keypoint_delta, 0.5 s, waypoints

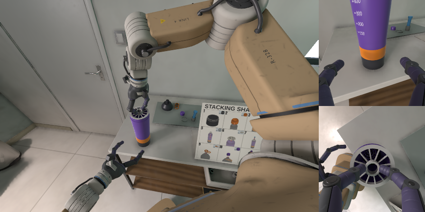R -92 322 366, -13 98 12, 67 0 74, 23, tips 0 -19 146, 0 21 147. L -138 490 275, 41 24 88, 91 0 -42, 103, tips 0 60 147, 0 -60 147. Base. Head -33 39. Camera 576, 0 63 78, 100 0 0

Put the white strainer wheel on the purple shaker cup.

R500501500487500484515500515t500489499i500511500 L500500500504500498496500502t500500500i500500500
